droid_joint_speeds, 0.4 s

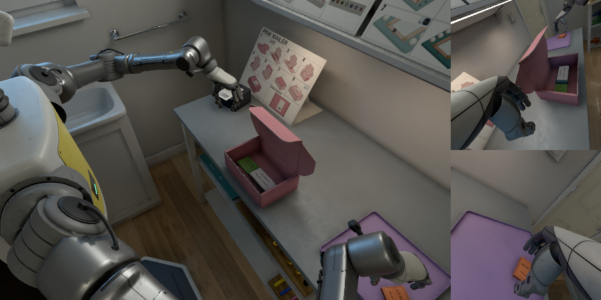R joints 38 71 -62 96 33 -53 81, 669 -495 872, 2 0 -100, 90 -44 2, 69, tips 12 9 134, 25 93 135, 7 94 135, -11 94 131. L joints 40 58 -37 112 73 -64 6, 635 235 979, -6 -6 -100, -70 72 0, 32, tips 15 -26 134, 25 -75 135, 7 -75 136, -11 -75 131. Torso joints 772. Base. Camera 212 -545 1637, 32 63 -71, 86 -51 -7

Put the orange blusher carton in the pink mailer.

[-0.01, -0.01, 0.02, -0.15, 0.05, 0.07, -0.06, 0.33, 0.000, 0.000, 0.000, 0.000, 0.000, 0.000, 0.000, 0.000, 0.000, 0.000, 0.000, 0.000, 0.00, 0.00, 0.00, 0.00, 0.00, 0.00, 0.00, 0.69, 0.000, 0.000, 0.000, 0.000, 0.000, 0.000, 0.000, 0.000, 0.000, 0.000, 0.000, 0.000, 0.000, 0.000, 0.000, 0.000]
